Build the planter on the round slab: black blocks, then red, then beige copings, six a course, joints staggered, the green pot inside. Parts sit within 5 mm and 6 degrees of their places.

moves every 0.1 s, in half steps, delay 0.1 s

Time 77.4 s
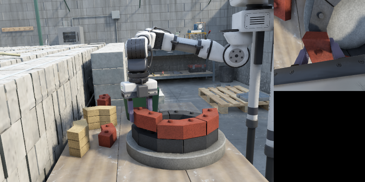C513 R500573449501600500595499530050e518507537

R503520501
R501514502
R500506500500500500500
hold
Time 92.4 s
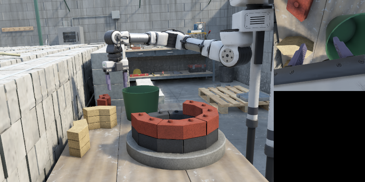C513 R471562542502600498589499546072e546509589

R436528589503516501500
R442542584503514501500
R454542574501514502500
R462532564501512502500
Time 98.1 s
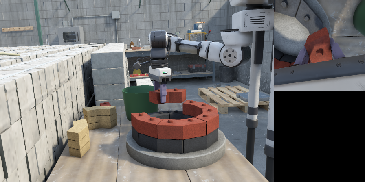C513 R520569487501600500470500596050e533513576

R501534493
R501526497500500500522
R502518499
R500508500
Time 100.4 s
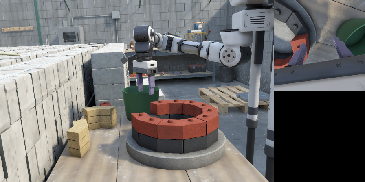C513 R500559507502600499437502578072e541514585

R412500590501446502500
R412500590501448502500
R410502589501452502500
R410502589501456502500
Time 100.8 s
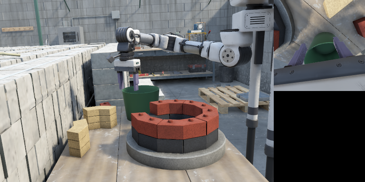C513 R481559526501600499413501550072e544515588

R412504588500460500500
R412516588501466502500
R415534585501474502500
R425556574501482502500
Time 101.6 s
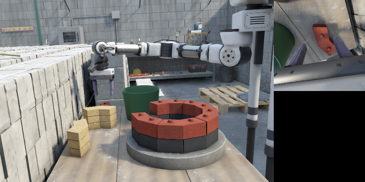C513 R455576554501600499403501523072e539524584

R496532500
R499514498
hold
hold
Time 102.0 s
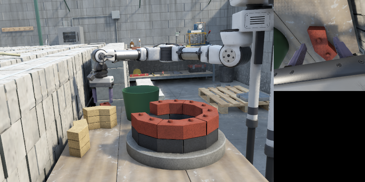C513 R454582554500600499403501523072e539526584

hold
R500524500500498500500
R502548499
R503564501
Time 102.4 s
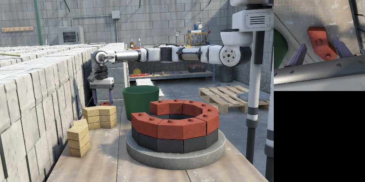C513 R455587554500600499402500522072e539529584

R500560500500500500465
R500546500
R500528500
R500512500
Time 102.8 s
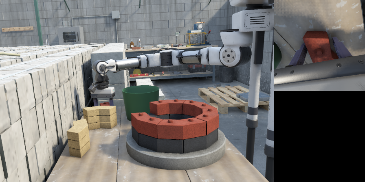C513 R455597554500600499402501522054e539533584

hold
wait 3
R500490500
R500474500
R500444500
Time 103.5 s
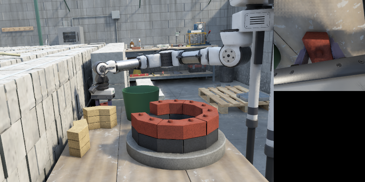C513 R455596554501600499402501522050e539533584

R502416499500498500500e498468501
R509396490500488500500
R518392475500476500500
R533394451503452501500
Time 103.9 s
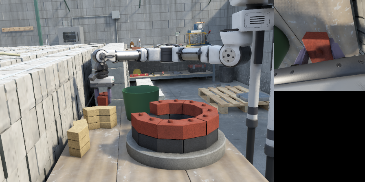C513 R456577552500600498401501514050e540525585

R548402429503430501500
R560420413502414499500
R567442403500404500500
R568468401500400500500
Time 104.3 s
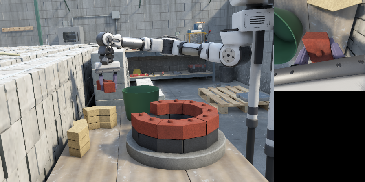C513 R468561535500600499410500456050e541517585

R568486401500400500500e496476491
R568496399500400500500e492476486
R570496400501400502500
R569496398501400502500
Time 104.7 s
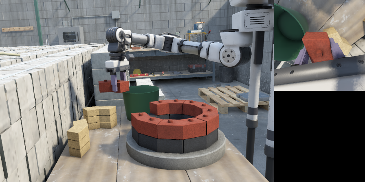C513 R482559514500600499462499407050e538513582

R569498398501400502500
R568498399500400500500
R568498401500402500500
R563502408498408501500
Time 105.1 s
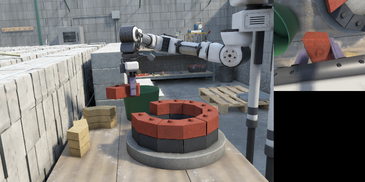C513 R498559490501600500542499409050e531515574

R557506419498420501500
R542506441498442501500
R525502463499464503500
R510498483498482501500
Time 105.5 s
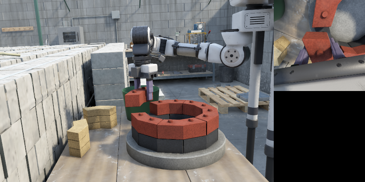C513 R505561480501600500572499430050e526516566

hold
R500496500
hold
hold
hold
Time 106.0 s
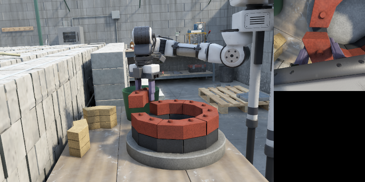C513 R505561479501600499573499432050e526516565

R500516500499500503500
R502536499
R506550498
R507548497
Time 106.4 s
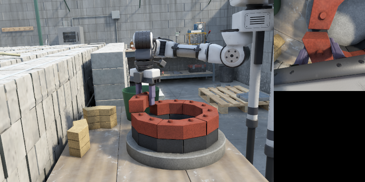C513 R506568479500600499574499432050e526520566

R507540497
R504532498500502500522
R502522499
R502512499498500501500
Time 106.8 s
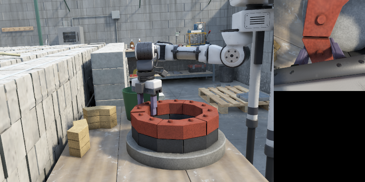C513 R507576478501600500573499432052e526523566

hold
hold
hold
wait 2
R500488500
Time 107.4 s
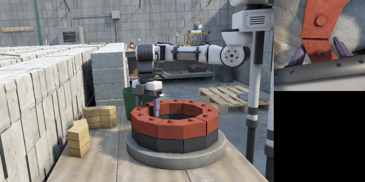C513 R507576478500600499573499432072e526524566

R500474500
R500452500
R500438500
R500444500e499476492
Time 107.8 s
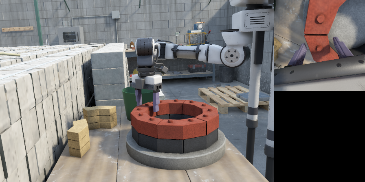C513 R507567478500600499573499432072e526519566

R498462501e499490498
R487480510500508500500
R472492521500520500500
R447500543500538500500
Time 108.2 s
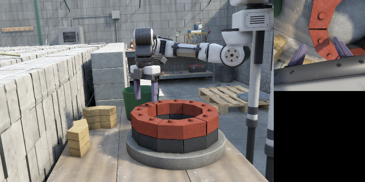C513 R504562480500600499569499427072e526517566

R421502560500552500500
R404502574500562500500
R397502579500568500500
R394504583500572500500
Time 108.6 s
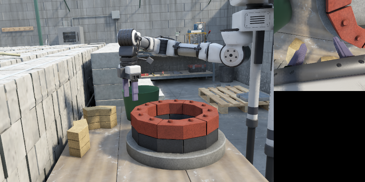C513 R483562497500600499526499403072e530517572

R396508582500570500500
R407524573500562500500
R423540559500552500500
R449540537500536500500
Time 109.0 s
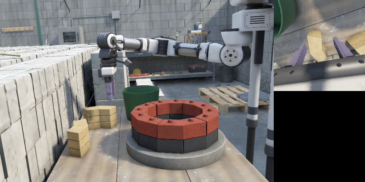C513 R465568512501600499483499401072e530518573

R471532519501520502500
R488516507
hold
hold
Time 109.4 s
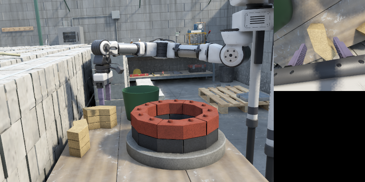C513 R463571513500600499478499402072e530520572

hold
R502520499
R502538499502500499500
R503548501
R500544500500500500465
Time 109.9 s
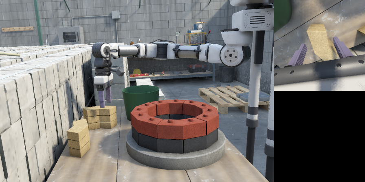C513 R463576513501600500478500402072e530523572

R500536500
R500524500
R500512500
hold
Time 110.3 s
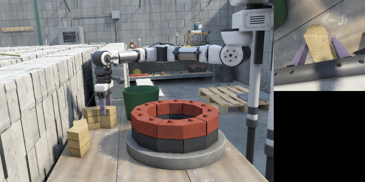C513 R463583513501600500478500402050e530526573

hold
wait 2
R500490500
R504474498
R511444491500506500500
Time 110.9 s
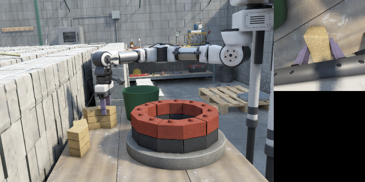C513 R463581513501600499478500402050e530525573

R527420482500514500500
R554408464500524500500
R578412449501536502500e509460507
R598434438501546502500
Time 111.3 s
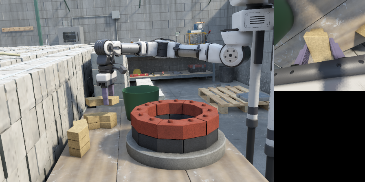C513 R471566508501600500465500406050e531516573

R608458432500552500500
R611480428500552500500
R613492428500552500500
R613498428500552500500
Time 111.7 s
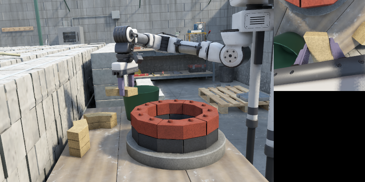C513 R493559493501600500434501425050e531511573

R613498428500554500500
R613498428498554501500
R613498428500554500500
R613498428500552500500
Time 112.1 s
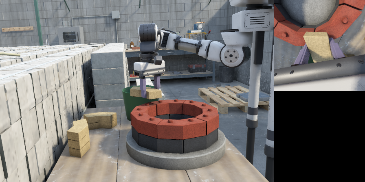C513 R516559478501600500410501455050e528505565

R613498428500552500500
R613498428500552500500
R611498428500552500500e475476406
R606498433500550500500e472494401
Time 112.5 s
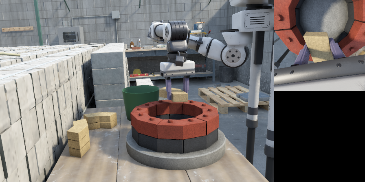C513 R539558463501600501400501492050e524497549

R593500438500544500500e479492407
R568498455500532500500e485500426
R545498472500520500500e487516449
R520498487500510500500e489520474
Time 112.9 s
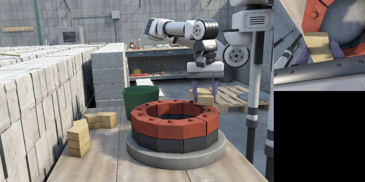C513 R556558452501600501402500520050e520497533

Re495510489
hold
hold
R500510500
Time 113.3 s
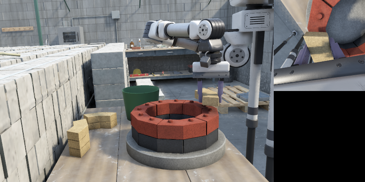C513 R558559451501600501403500522050e519499532

R500520500
R501524502
R501524502499500498522
R500520500
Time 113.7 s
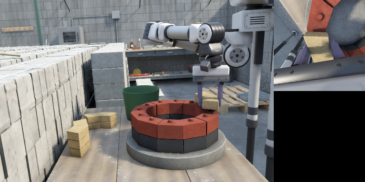C513 R558563451501600501402501522050e519501532

R500514500
hold
hold
hold
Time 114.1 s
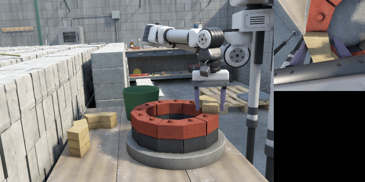C513 R558566451501600501403501522072e518502532

hold
hold
R500488500
R500474500
R500452500
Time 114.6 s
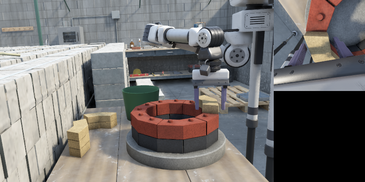C513 R558563451501600500403501522072e519501532

R498438501
R488442507500494500500
R473460518500486500500
R446480536500474500500
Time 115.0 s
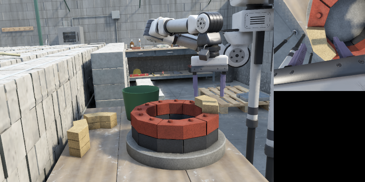C513 R554551454501600500401501515072e520497536

R422494551500464500500
R401500562500454500500
R392502568501450502500
R389502570503448501500e525520583
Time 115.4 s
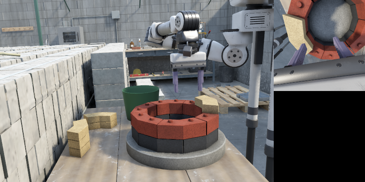C513 R533551467501600500402501482072e522507553

R387502571501446502500e532504573
R387512571501446502500e535496570
R389526572500446500500e528516560
R389548572500448500500e520542550
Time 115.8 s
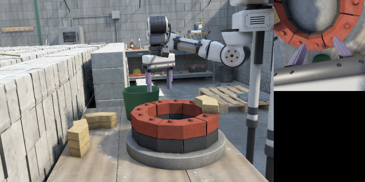C513 R513554481501600500413501451072e529508568

R389570570500448500500
R387584571501446502500
R387588571501446502500
R389576570501446502500
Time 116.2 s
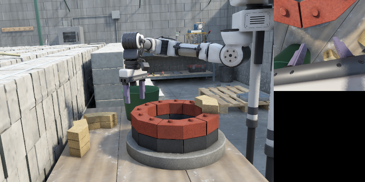C513 R490570496501600500438501422072e531520574

R390558569499448503500
R397534564499450503500
R409516557501456502500
R432504538501466502500
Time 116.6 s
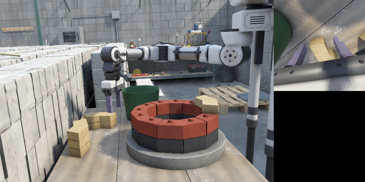C513 R469578510501600499469499405072e531525574

R458500523501480502500
R480500509501490502500
hold
R499500498
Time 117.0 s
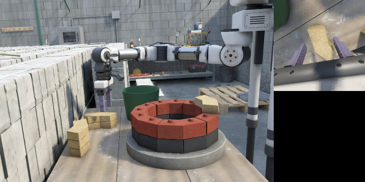C513 R463579513501600499478499402072e530525572

R500500500500500500500
hold
R500502500
R502518499
R502534499
R500546500
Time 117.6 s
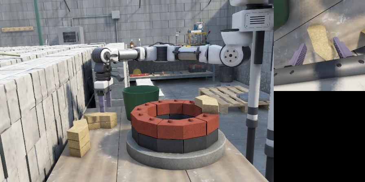C513 R463582513501600499478500402072e530526573

R500546500500500500465
R500536500
R500522500
R500510500
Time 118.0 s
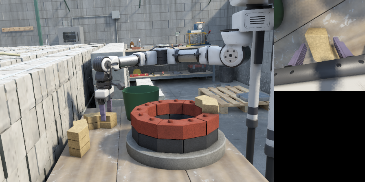C513 R463589513501600499478500402072e530530573

R500504500
hold
hold
hold
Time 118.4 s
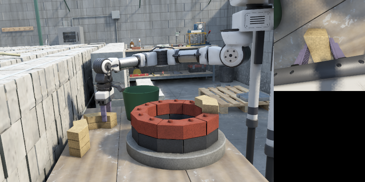C513 R463590513501600499478500402050e530530573

hold
R500488500
R501472497
R510444487498510501500
R524418474498522501500
R543402453501542502500e498460494
